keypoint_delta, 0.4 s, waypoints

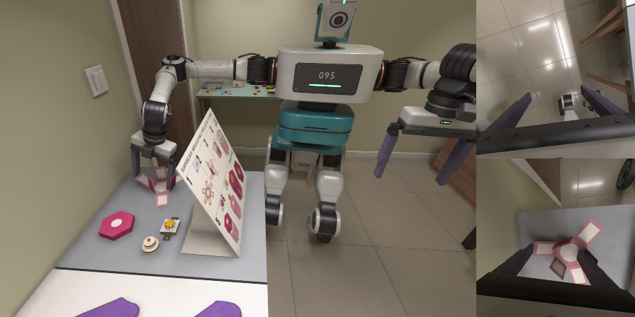R -300 483 611, -26 96 6, 93 26 -24, 112. L 418 341 438, 0 100 0, -98 0 22, 128. Base. Camera 512, -1 55 84, 100 1 0

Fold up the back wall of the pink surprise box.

R514510497488484504472504508 L499500499500501500500501500 B500500500
